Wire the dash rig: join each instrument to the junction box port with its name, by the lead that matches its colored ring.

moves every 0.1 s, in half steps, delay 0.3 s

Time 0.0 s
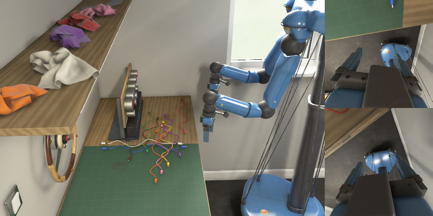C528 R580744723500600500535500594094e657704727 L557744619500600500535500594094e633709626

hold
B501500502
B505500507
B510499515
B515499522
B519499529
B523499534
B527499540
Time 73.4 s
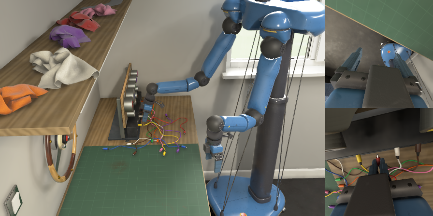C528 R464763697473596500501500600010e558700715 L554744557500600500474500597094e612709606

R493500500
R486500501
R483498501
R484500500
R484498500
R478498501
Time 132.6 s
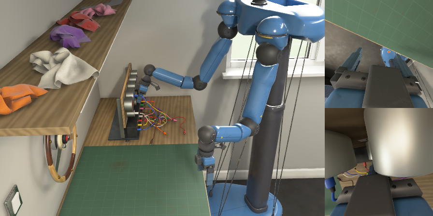C528 R455738717463593500500500600011e552703708 L542744535500600500475500597094e599709585

R506498500
hold
R504498499
hold
R502498499 B500500500
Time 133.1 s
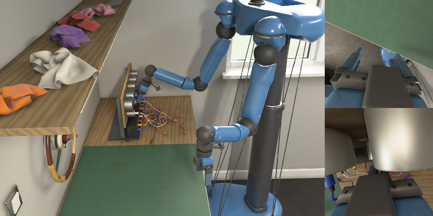C528 R455738717461592500500500600011e555705708 L540744535500600500475500597094e599709585

hold
hold
hold
R502498499500500500516
hold
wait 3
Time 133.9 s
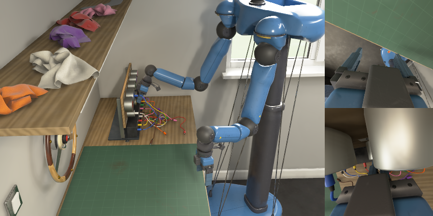C528 R455738717460592500500500600011e555705708 L541744535500600500475500597094e599709585

hold
hold
R511490501
R527476501
R549468506499500498500
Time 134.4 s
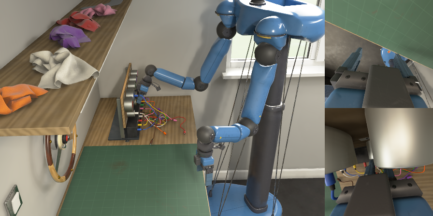C528 R455738717460592500500500600027e555705708 L541744535500600500475500597094e599709585

R567466511499502496500
R584476519500504494500
R597490530500504492500
R601504539499504490500
R600514548499504490500
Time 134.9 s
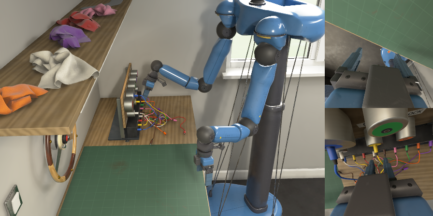C528 R467731719462592500502500600027e561707708 L541744535500600500475500597094e599709585

R594522550499504490500
R590526551499504490500
R576522544500504492500
R559518534500502494500
R539512523
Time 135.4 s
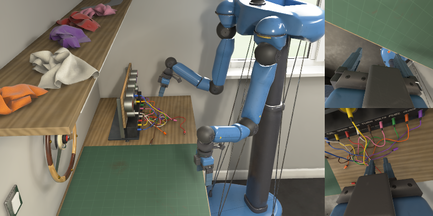C528 R494734730470595501505501600027e579711707 L541744535500600500475500597094e599709585

R523508515501502496500
R510504508
hold
hold
hold
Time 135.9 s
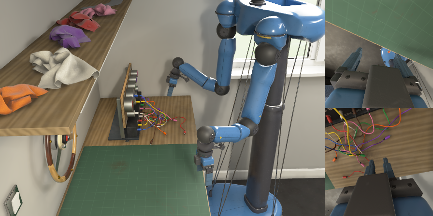C528 R506737738474597502507500600027e588711704 L541744535500600500475500597094e599709585

B497504500
B490512499
B483521499
B479526499
B479526499
B483521499
